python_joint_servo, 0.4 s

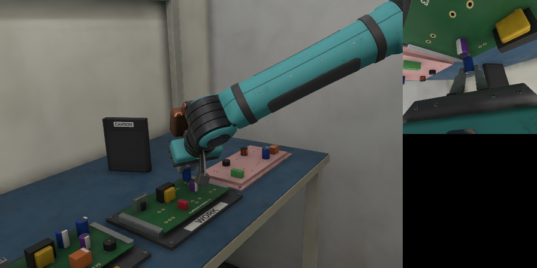R joints -16 6 111 -55 53 93, 767 56 69, 50 -53 -68, 72 70 -1, 21. Camera 420 795 391, 36 -89 -28, -93 -37 -4
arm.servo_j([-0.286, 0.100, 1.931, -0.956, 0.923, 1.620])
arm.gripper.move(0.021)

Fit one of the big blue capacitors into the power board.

arm.servo_j([-0.284, 0.106, 1.941, -0.951, 0.909, 1.626])
arm.gripper.move(0.015)
